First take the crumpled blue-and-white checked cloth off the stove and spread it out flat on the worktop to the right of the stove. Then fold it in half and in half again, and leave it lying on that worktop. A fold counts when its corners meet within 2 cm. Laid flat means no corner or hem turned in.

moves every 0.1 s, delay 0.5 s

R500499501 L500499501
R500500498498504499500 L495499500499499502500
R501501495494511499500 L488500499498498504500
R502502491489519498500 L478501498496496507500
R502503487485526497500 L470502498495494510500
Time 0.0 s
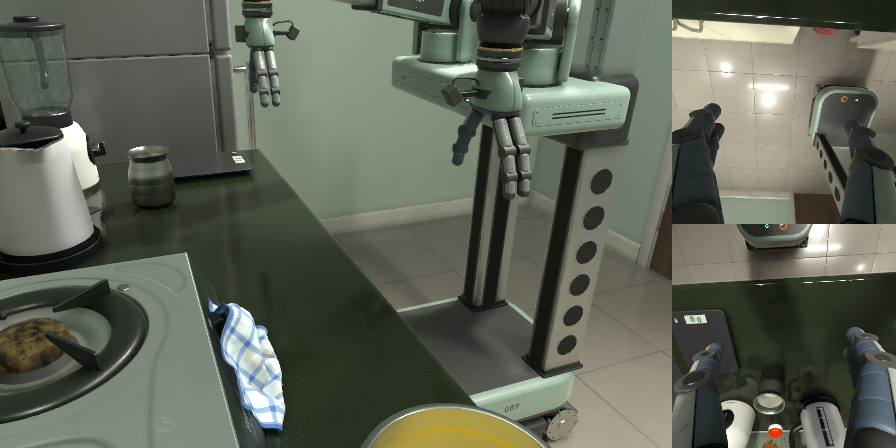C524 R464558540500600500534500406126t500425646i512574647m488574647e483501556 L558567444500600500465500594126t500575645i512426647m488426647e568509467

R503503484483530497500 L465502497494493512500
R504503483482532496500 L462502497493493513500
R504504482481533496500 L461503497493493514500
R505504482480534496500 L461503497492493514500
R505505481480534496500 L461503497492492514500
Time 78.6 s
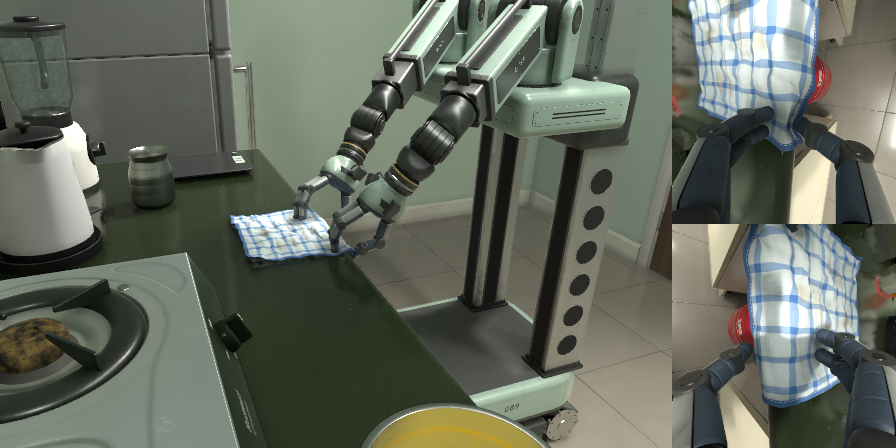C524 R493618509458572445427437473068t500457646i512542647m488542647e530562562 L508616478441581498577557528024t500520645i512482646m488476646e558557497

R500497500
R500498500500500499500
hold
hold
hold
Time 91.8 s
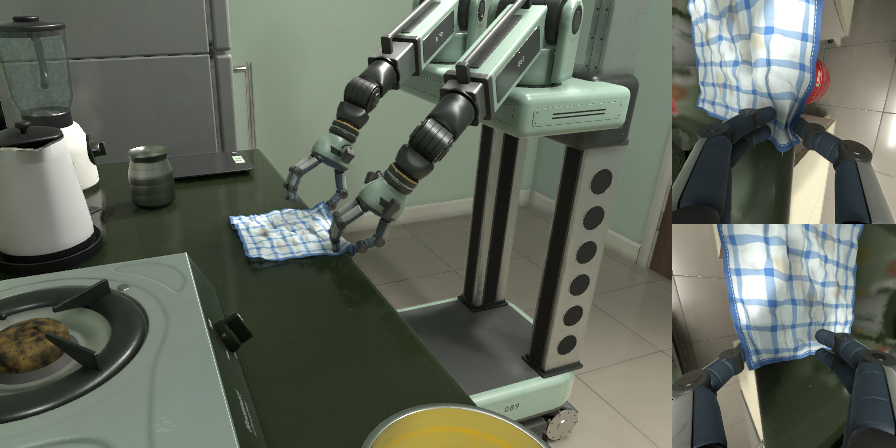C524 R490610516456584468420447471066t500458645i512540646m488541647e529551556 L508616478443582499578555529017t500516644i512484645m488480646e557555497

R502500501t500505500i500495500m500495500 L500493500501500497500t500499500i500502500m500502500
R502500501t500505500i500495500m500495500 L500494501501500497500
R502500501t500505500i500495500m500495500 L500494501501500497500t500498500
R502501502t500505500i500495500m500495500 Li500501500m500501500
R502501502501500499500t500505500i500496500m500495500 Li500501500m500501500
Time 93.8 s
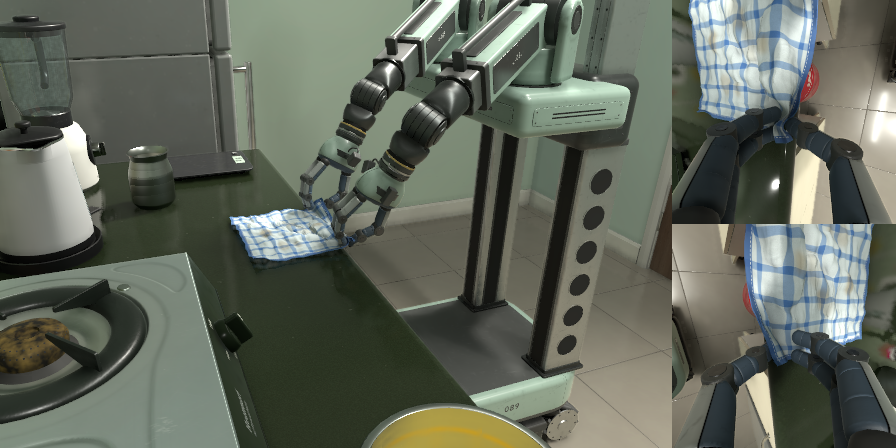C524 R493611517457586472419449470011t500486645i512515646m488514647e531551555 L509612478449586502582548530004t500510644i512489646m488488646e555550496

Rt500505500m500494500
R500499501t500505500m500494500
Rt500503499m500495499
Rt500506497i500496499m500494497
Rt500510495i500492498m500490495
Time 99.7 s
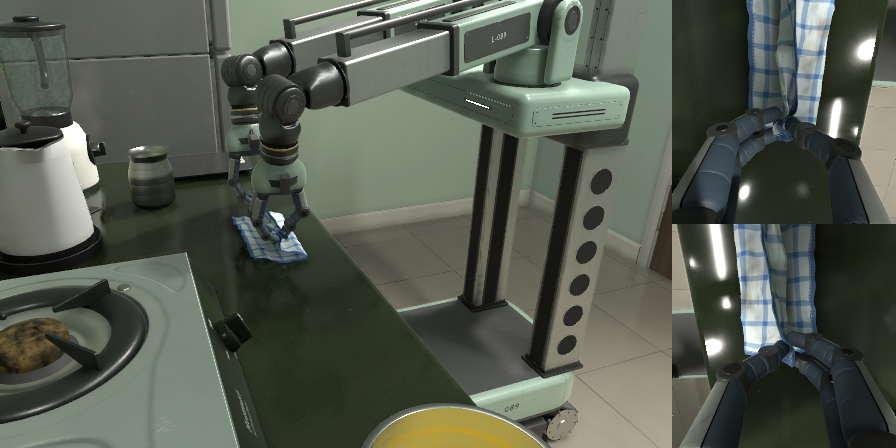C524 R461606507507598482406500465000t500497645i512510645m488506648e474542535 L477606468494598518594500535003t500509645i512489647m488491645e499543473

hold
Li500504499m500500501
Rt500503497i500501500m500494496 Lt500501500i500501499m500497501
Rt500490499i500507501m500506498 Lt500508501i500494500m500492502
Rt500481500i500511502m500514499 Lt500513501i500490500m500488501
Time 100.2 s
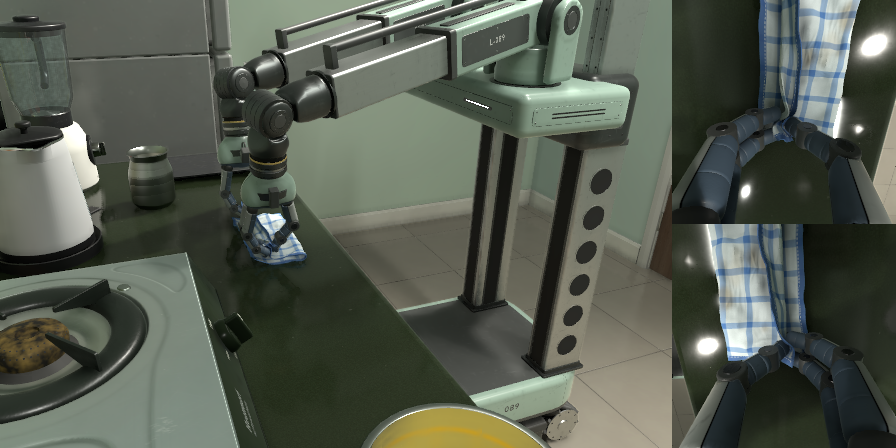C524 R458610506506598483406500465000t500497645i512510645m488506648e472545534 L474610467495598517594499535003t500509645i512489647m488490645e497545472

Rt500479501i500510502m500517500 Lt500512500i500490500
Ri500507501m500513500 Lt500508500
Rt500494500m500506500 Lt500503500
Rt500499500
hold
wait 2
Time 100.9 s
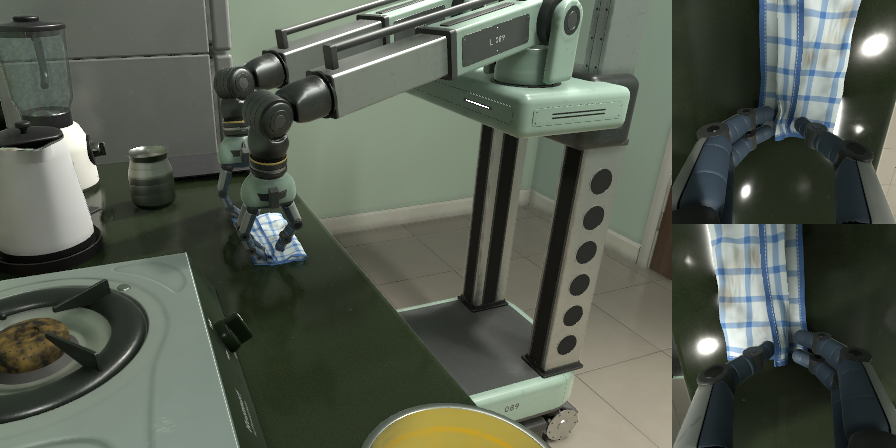C524 R458610506506598483406500465026t500478645i512520647m488521647e472545534 L474610467494598517594499535026t500522645i512479647m488479647e497545472

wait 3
R499499500 L499499500
R492499498498500503500 L493499497
R484499497495500505500 L486498493499500501500
R478498496493501507500 L480497490499500502500
R476495497492501507500 L479494489
R480486500493500504500 L485485488502500503500
R486475505495500499500 L493475488504500503500
R494465511496499494500 L504464488507500504500
R501458517496499491500 L513457489509500504500
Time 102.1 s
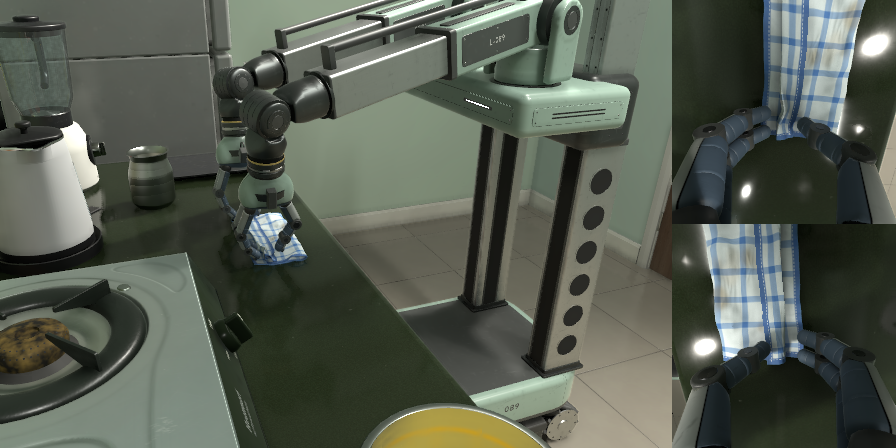C524 R456609506503598480406496465028t500477645i512522647m488522647e471545535 L471610466494598516594500535028t500523645i512478646m488478647e494545471

R513457523495499491500 L526456492510500504500
R523460528495500492500 L536459495511500503500
R528466528495500493500 L539465498510500502500
R526472525495500494500 L536472499509500501500
R518481517 L524481500
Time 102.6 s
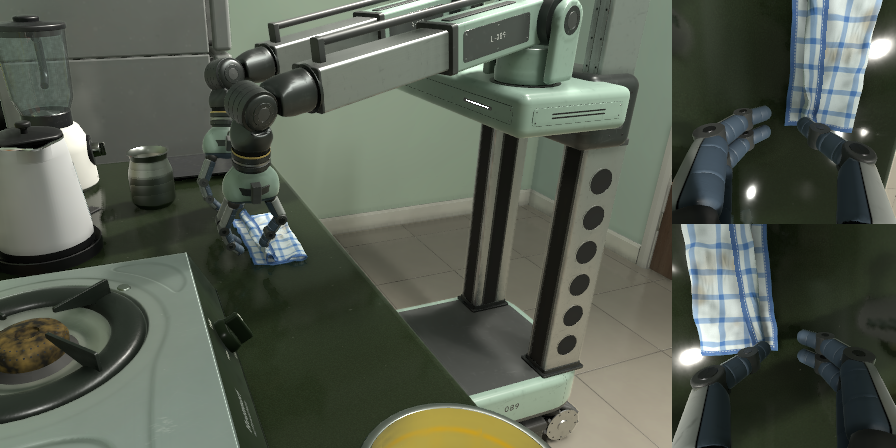C524 R449602507502596473406492466028t500477645i512522647m488522647e466538541 L467602461490597520594502535028t500523645i512478646m488478647e494538463

L513490500
hold
L501498500501500500500
hold
L500499501
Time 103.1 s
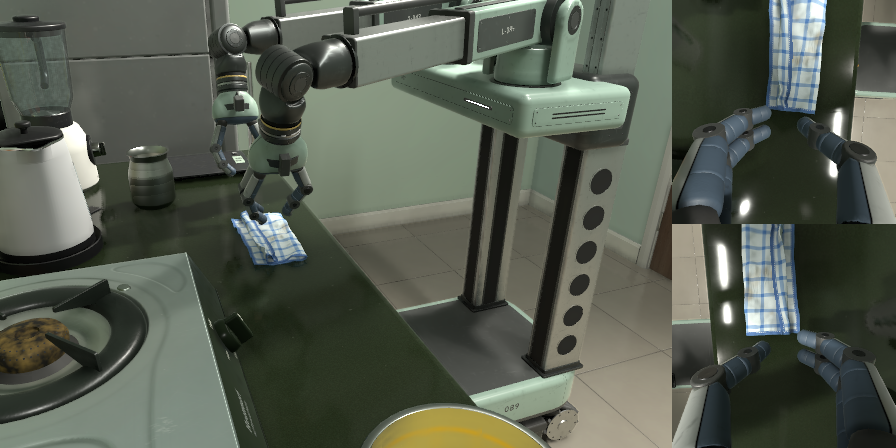C524 R458588516511593466406499466028t500477645i512522647m488522647e471529553 L480588459487593533594501535028t500523645i512478646m488478647e507529457

R501501500500500501500 L500501502499500501500
R504508493498500507500 L498509509496500507500
R508518486497500515500 L495518516492500513500
R513528478495500522500 L493528525489500519500
R515533475494501527500 L492533528487500523500
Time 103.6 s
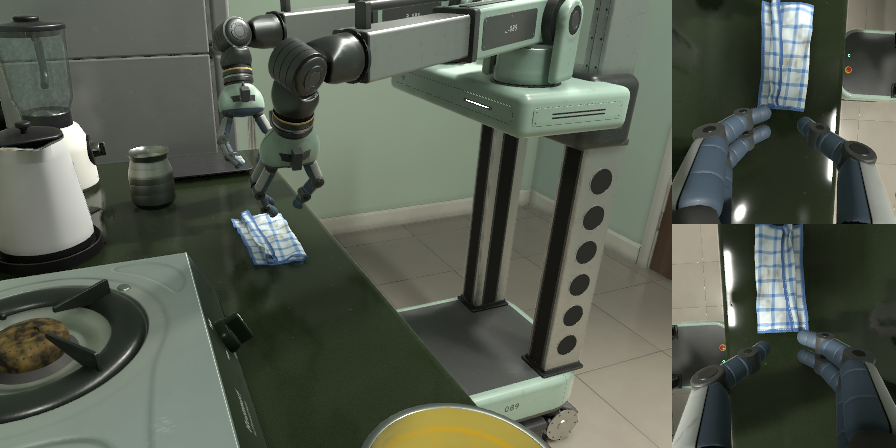C524 R459587517513593465406500466028t500477645i512522647m488522647e471528554 L482586459487593535594500535028t500523645i512478646m488478647e508528456

R514530476494501527500 L493531527487500523500
R512525480495500524500 L495526522488499521500
R508520485496500517500 L496521516491499515500
R505518489 L496518511
R502518492 L495518507
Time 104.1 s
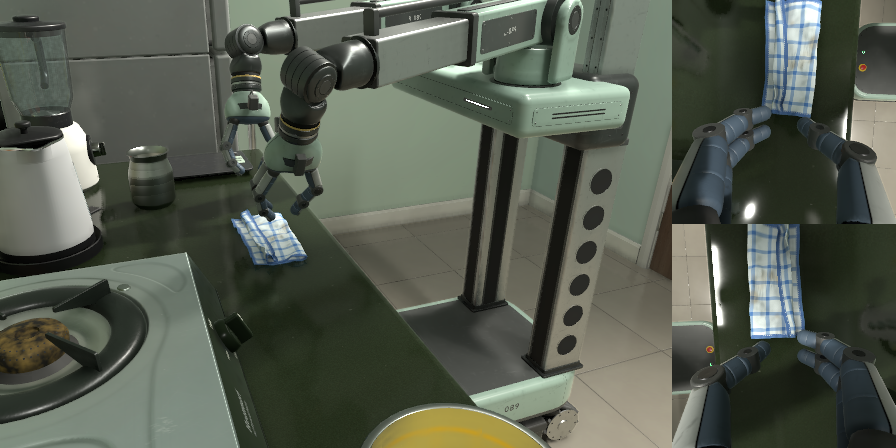C524 R461593513499593463407485466028t500477645i512522647m488522647e483535552 L480593464474593528593515534028t500523645i512478646m488478647e515535467

R500518494 L495518505
R497518495 L494518502
R495516496 L493516501
R491511496 L490511498
R489506496 L486505496
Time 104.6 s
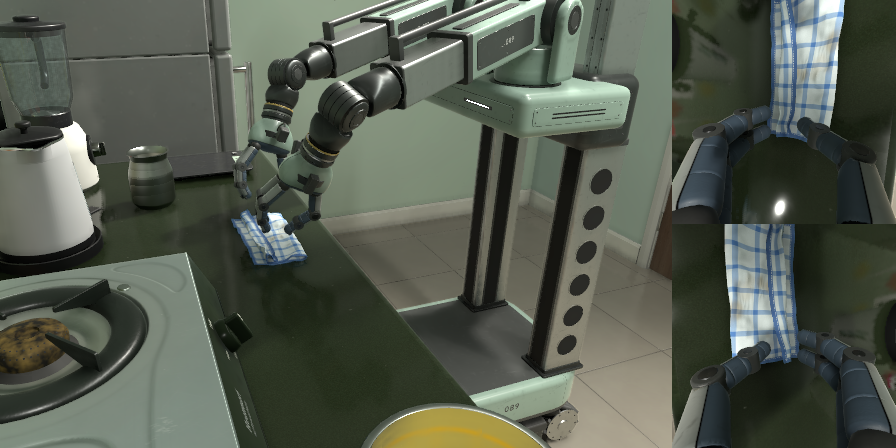C524 R464602505475587458414460468028t500477645i512522647m488522647e497545549 L478602471454587516586540531028t500523645i512478646m488478647e524545478

R486501496 L484501495
R486500495 L483499494
R485499495 L483499494
R486499495 L483499494
R485499495 L483499494
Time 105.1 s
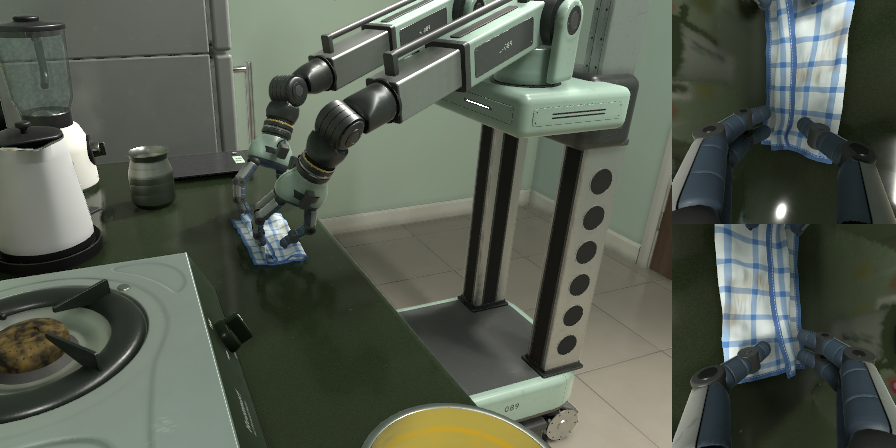C524 R463609503474587458414459469028t500477645i512522647m488522647e494550547 L475609471453587516586541531028t500523645i512478646m488478647e521550478

R485499495 L483499494
R485499495 L483499494
R486498496 L484498494
R487493497 L486493494
R489487499 L490487493
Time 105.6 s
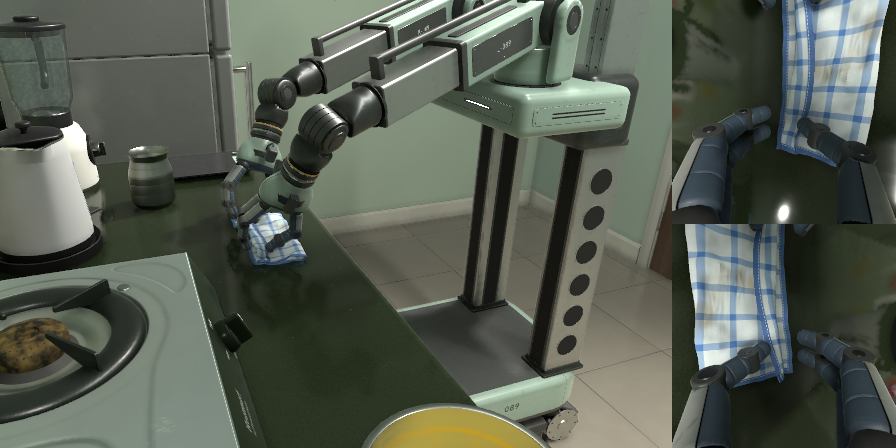C524 R457609501475587458414459469028t500477645i512522647m488522647e489550545 L468609469453587516586540531028t500523645i512478646m488478647e514550475

R491480502 L494480493
R494475505 L498475492
R497474509500500499500 L503474493501500499500
R501475513501500496500 L509474493502500497500
R507476518502499490500 L517476494505500491500
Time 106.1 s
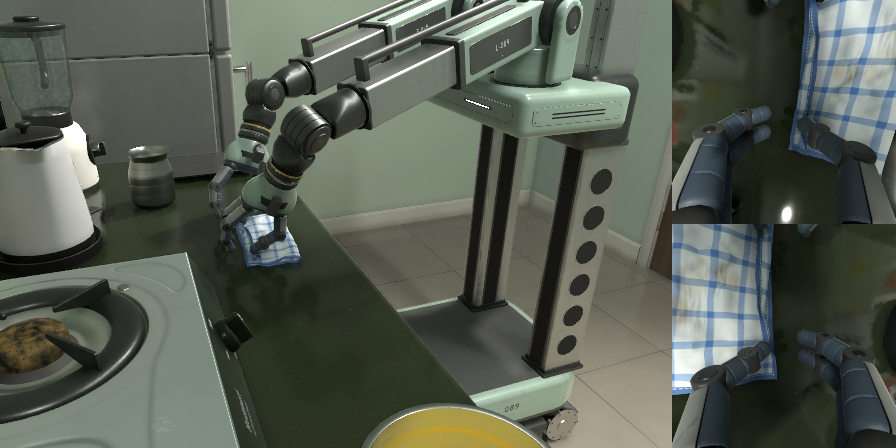C524 R452608499474587458414459469028t500477645i512522647m488522647e484549543 L462608466453587516586540531028t500523645i512478646m488478647e509549473

R512476523504499483500 L525476494508501485500
R517475528504499477500 L533475494511501480500
R520474531505499475500 L538474493513501477500
R519475531505499476500 L538475494513501478500
R518478528504499479500 L534478495511501481500
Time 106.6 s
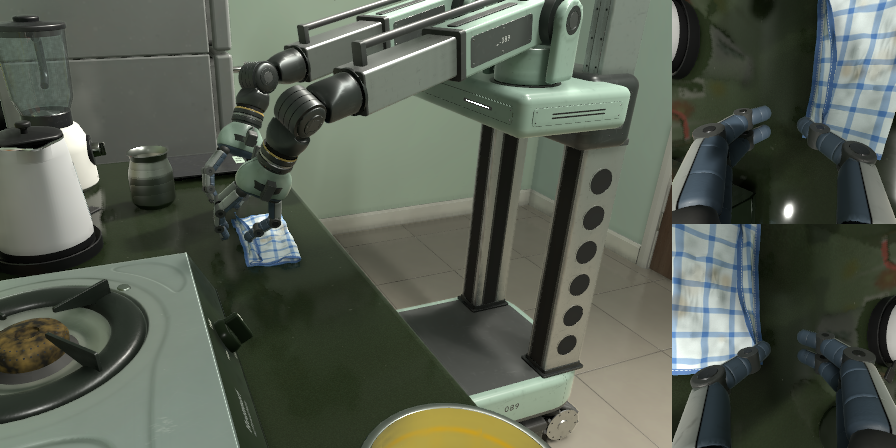C524 R450600502476588458413461468028t500477645i512522647m488522647e482541546 L462600463455588517587539532028t500523645i512478646m488478647e508541469

R512484519503499485500 L523484497508501487500
R507491511 L513491498
hold
hold
hold
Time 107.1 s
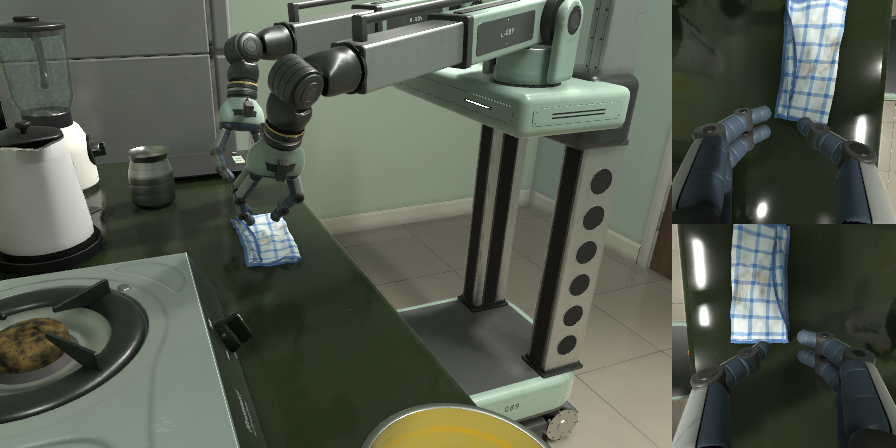C524 R457591513503593463407489466028t500477645i512522647m488522647e474531552 L476591461479593531593510534028t500523645i512478646m488478647e507531459

hold
R499499504 L494504513497493502500t500504500i500496500m500496500
R497500508499500499500 L488510525494486505500
R496500512498501499500 L481516539490479507500
R495500515497501498500 L477520547488475509500
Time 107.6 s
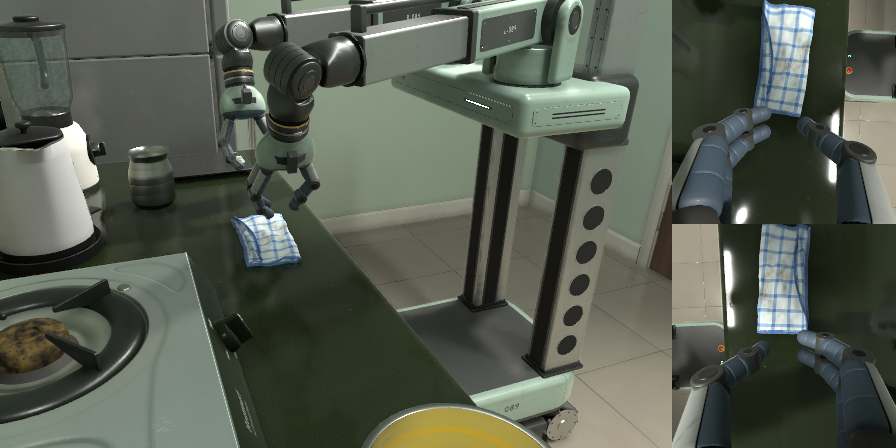C524 R460588517513593465406500465028t500477645i512522647m488522647e472529554 L481588460487593536594500534028t500523645i512478646m488478647e506530456

R494500516496501499500 L474521552487472510500
R494500517497500499500 L474522553487471511500
R494500516497500499500 L477520547488473510500
R495499514497500499500 L481516538489476509500
R496499510498500499500 L485515528493481507500
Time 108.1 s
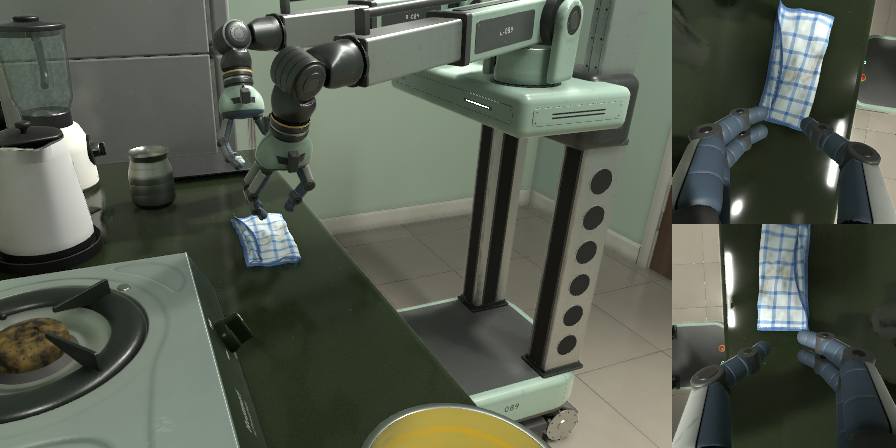C524 R459588519514592463406500466028t500477645i512522647m488522647e471530557 L476592469476594525586509550035t500527646i512475647m488474647e509533471

L488517521498486505500
L490520515501489503500
L491523509503490501500
L491522504504492500500
L491518499504493500500
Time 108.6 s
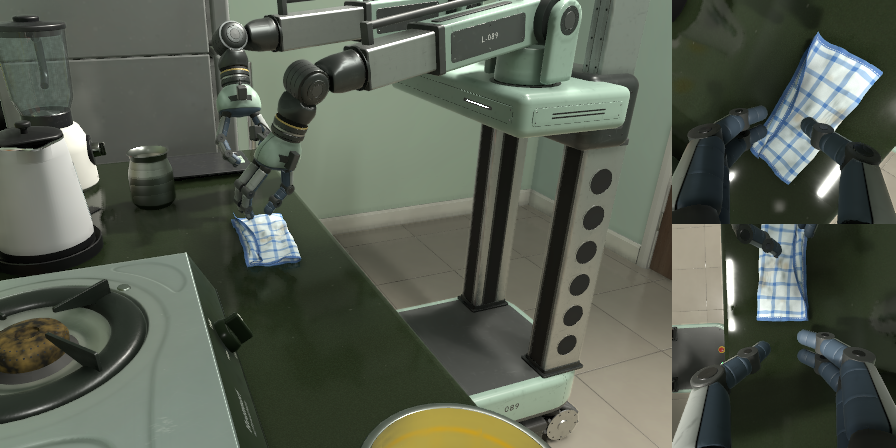C524 R457588525515590459406500466028t500477645i512522647m488522647e469531564 L467600486461592498562528573035t500527646i512474647m488474647e512540500

L491511494
L490505489
L490501486
L490500484
L492499483
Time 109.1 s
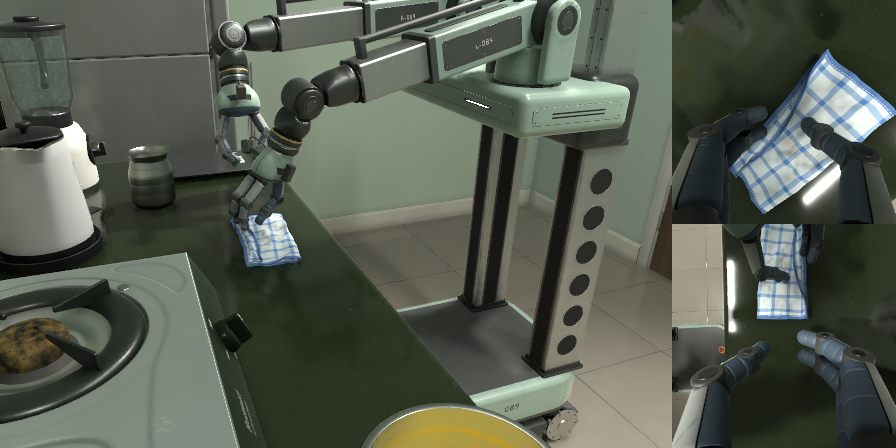C524 R457588525515590459406500466028t500477645i512522647m488522647e468531564 L463609489459591496551527582035t500527646i512474647m488474647e509547504

L494499483
L498499483
L501499482
L504499482
L505499482
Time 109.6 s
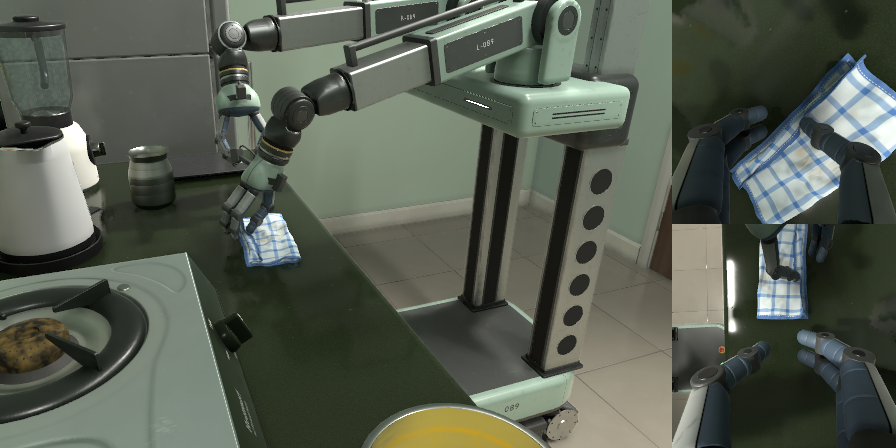C524 R457588525515590459406500466028t500477645i512522647m488522647e468531564 L459610484459591496549526583035t500527646i512474647m488474647e505549499

L505500482
L505500482
L505500481
L505499482
L504499482
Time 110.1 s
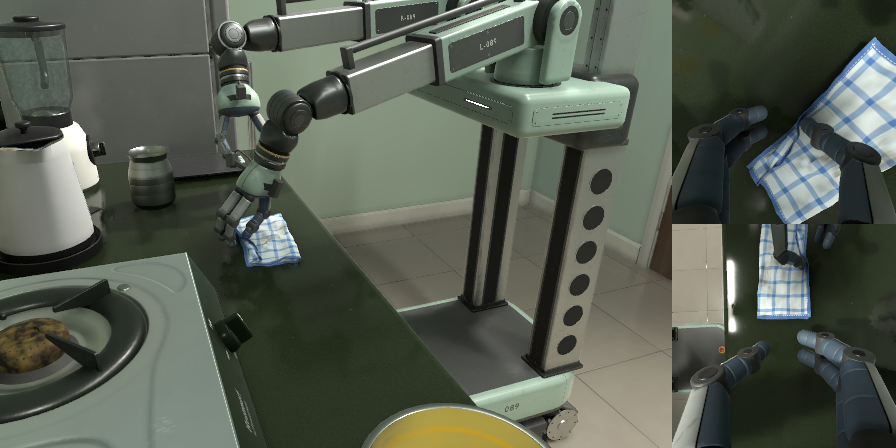C524 R457588525515590459406500466028t500477645i512522647m488522647e468531564 L459610477459591496549526583035t500527646i512474647m488474647e504549493

L505499482
L504499482
L504499482
L504499481
L504499481
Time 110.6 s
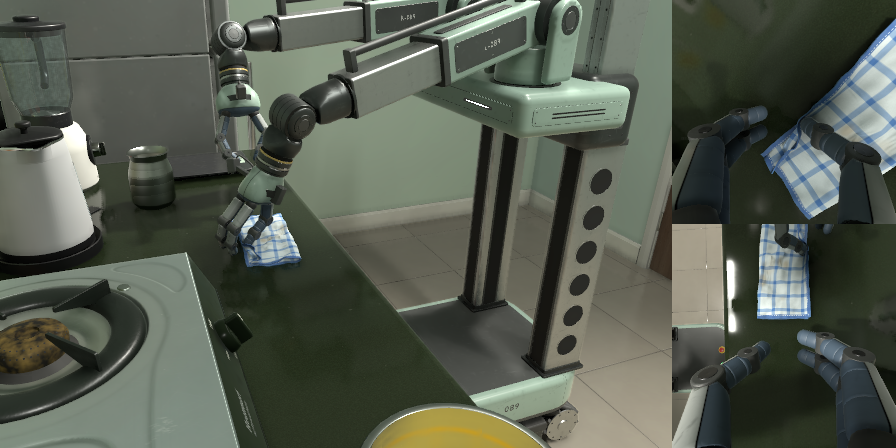C524 R457588525515590459406500466028t500477645i512522647m488522647e468531564 L461610470459591496549526583035t500527646i512474647m488474647e506549486

L504499482
L503499482
L498499483
L493499485
L490495488499502500500
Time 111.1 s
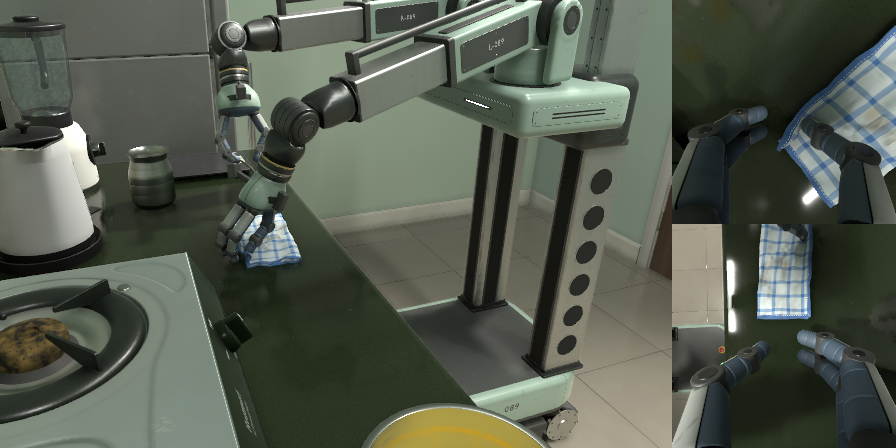C524 R457588525515590459406500466028t500477645i512522647m488522647e468531564 L462610463459591496549526583035t500527646i512474647m488474647e506549480

L491489491497504500500
L493480493496508500500
L497472496495511500500
L503470498497515498500
L511471500500518496500
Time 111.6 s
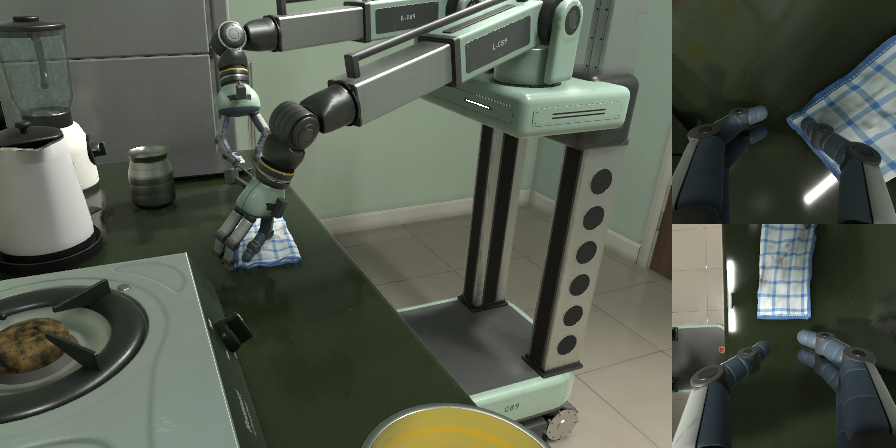C524 R457588525515590459406500466028t500477645i512522647m488522647e468531564 L461610456459591496550526583036t500527646i512474647m488474647e505549474

L521473502505523494500
L530474503510527491500
L537473505514529489500
L540473506515530488500
L538474506514528489500
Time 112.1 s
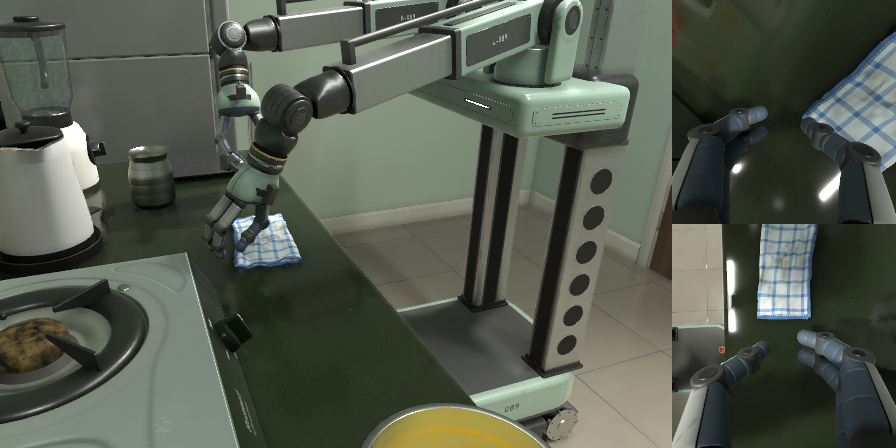C524 R457588525515590459406500466028t500477645i512522647m488522647e468531564 L460601454460592499562528573036t500527646i512474647m488474647e504541471

L533478506513524490500
L522484504509517493500
hold
L505496501
hold
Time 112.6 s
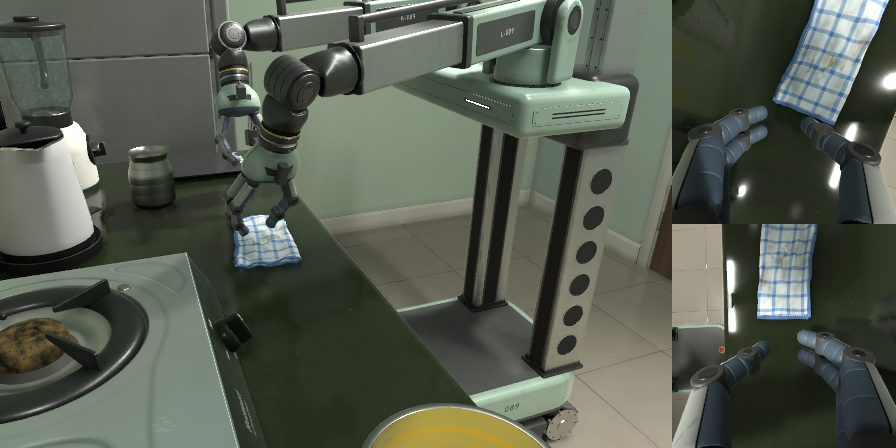C524 R457588525515590459406500466028t500477645i512522647m488522647e468531564 L474592457477594525588509548036t500527646i512474647m488474647e506532459

hold
hold
L498511506494499503500
L495523512488499507500
L493534517482498511500
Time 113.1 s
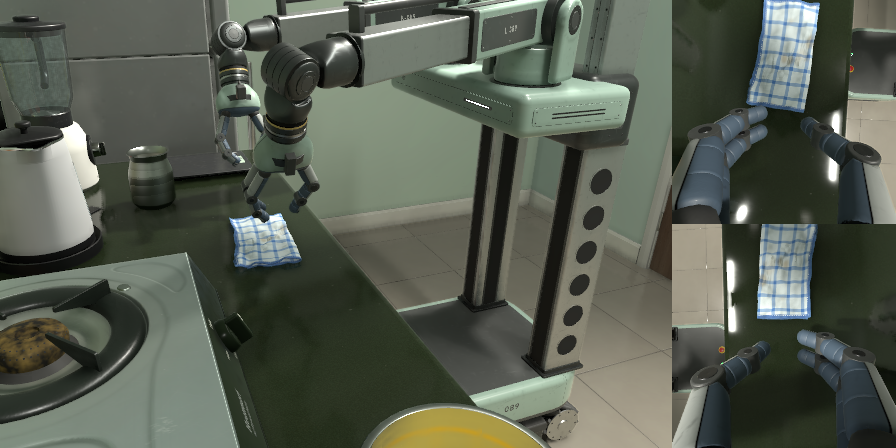C524 R457588525515590459406500466028t500477645i512522647m488522647e468531564 L480588458487593535594500534036t500527646i512474647m488474647e505530454

L492537518480498512500
L493532516482498511500
L495525512485499509500
L497520508490499506500
L498517505
L499517503
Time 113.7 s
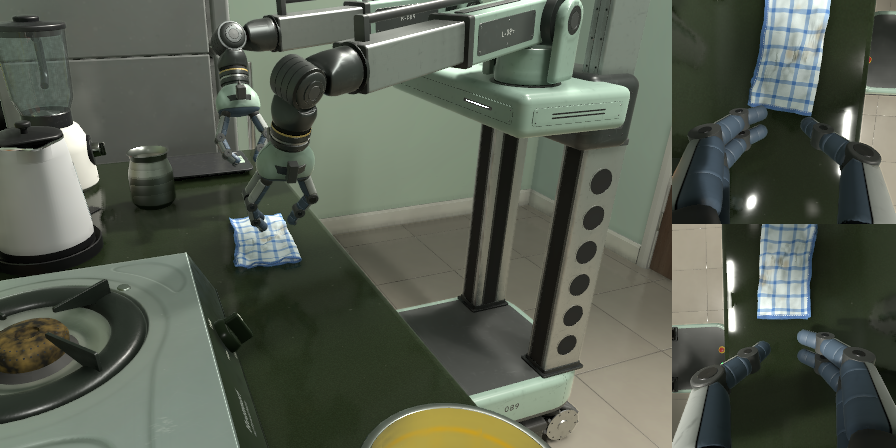C524 R457588525515590459406500466028t500477645i512522647m488522647e468531564 L478597461478595521593514535036t500527646i512474647m488474647e509536466

L500516503
L501514503
L503511503
L506507503
L508502503
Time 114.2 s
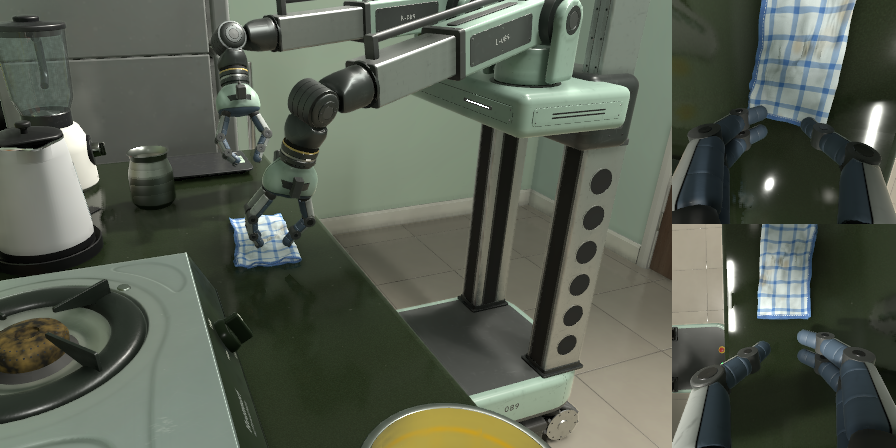C524 R457588525515590459406500466028t500477645i512522647m488522647e468531564 L476606464470595507591526533036t500527646i512474647m488474647e513543476

L509500504
L509498504
L508495503
L506490501
L504484499
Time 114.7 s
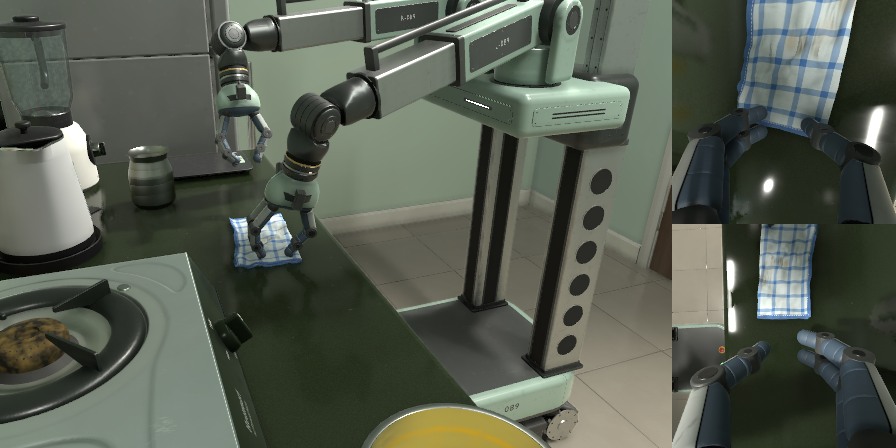C524 R457588525515590459406500466028t500477645i512522647m488522647e468531564 L478610465470595507591526533036t500527646i512474647m488474647e514547477

L502480498
L501478496502500499500
L500477493504500497500
L497475487509501493500
L495472482515502489500
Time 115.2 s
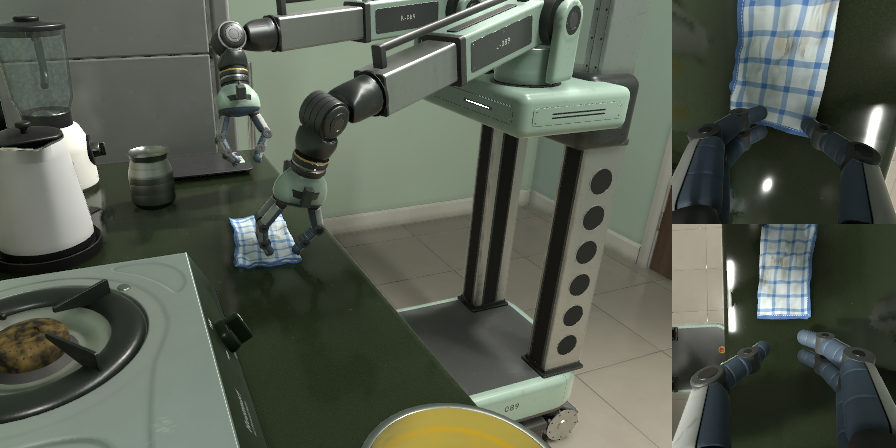C524 R457588525515590459406500466028t500477645i512522647m488522647e468531564 L480608466470595507591526533036t500527646i512474647m488474647e517545478

L494470479519502487500
L494471479519502487500
L496478484514501490500
hold
hold
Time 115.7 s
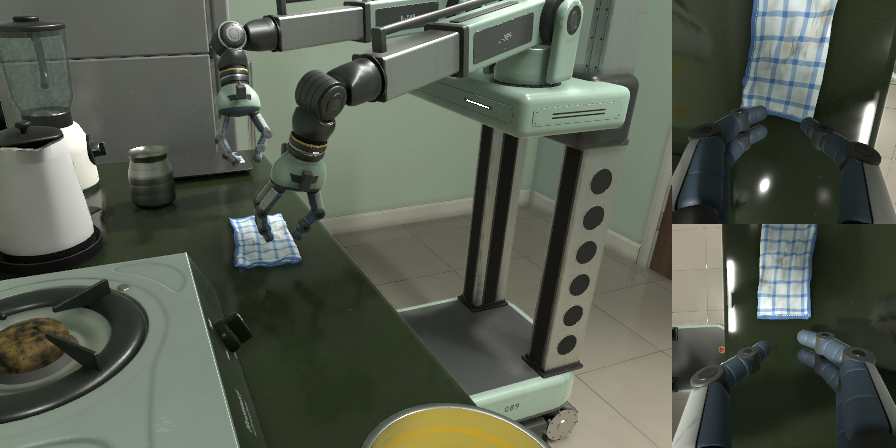C524 R457588525515590459406500466028t500477645i512522647m488522647e468531564 L480599463476596515592518534036t500527646i512474647m488474647e513537471

hold
hold
hold
L489503501496500501500
L478509501492499503500
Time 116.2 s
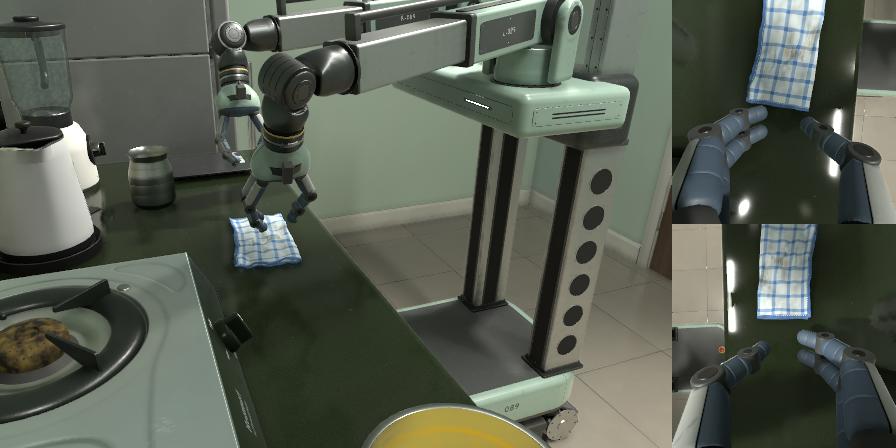C524 R457588525515590459406500466028t500477645i512522647m488522647e468531564 L479592457488594532594500535036t500527646i512474647m488474647e504532456

L466515502487499504500
L460518502484499505500
L457519501482499506500
L458519502483499506500
L465518502485499505500
L473516502488499504500
